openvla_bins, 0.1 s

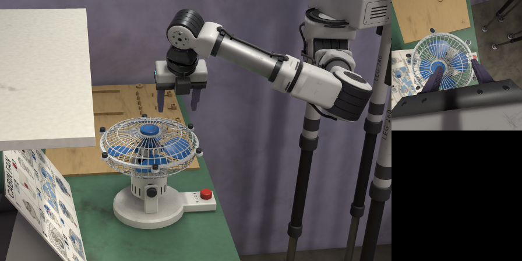R -42 -58 1504, -10 67 74, 98 -5 17, 66. Base. Camera 930, 4 -89 -46

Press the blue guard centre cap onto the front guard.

137 125 128 128 128 128 161 128 128 128
